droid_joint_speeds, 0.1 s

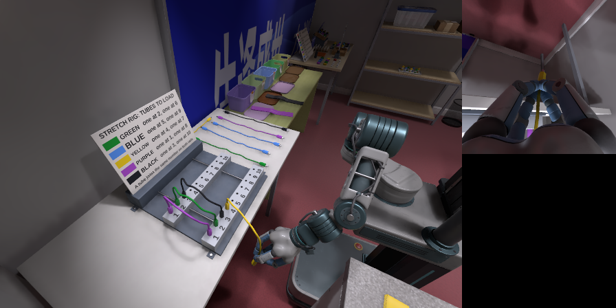R joints 36 -120 55 91 33 12 4, 420 375 772, 55 23 -80, 25 87 42, 3, tips 0 -8 160, 10 0 159, 0 14 159, -11 0 160. Torso joints 559. Base. Camera 384 711 1515, 31 -69 -66, -91 -42 1

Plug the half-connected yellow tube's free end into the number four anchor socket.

[0.34, 0.11, -1.25, 1.08, -0.53, -0.12, -0.82, 1.00, 0.000, 0.000, 0.000, 0.000, 0.000, 0.000, 0.000, 0.000, 0.000, 0.000, 0.000, 0.000, 0.001, 0.000, 0.000, 0.00]
